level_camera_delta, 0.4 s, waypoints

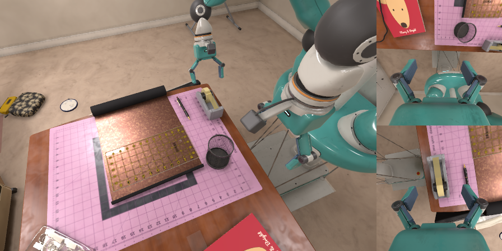R 77 509 575, 15 87 -47, -97 4 -24, 96. L 176 341 201, 0 100 0, -36 0 93, 96. Camera 1383, 0 81 58, 100 0 0

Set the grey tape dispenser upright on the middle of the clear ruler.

R504519493494485502500 L500500500
